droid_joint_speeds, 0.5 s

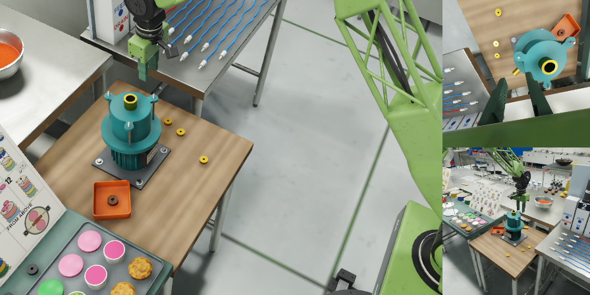R joints 5 41 92 0 47 -4, 912 -70 290, 0 0 -100, 1 100 0, 35. Torso joints 681. Base. Camera 417 723 1190, 19 -59 -78, -88 -45 12

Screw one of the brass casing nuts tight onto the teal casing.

[0.18, 0.17, 0.08, 0.02, -0.25, -0.05, 0.66, 0.000, 0.000, 0.000, 0.000]
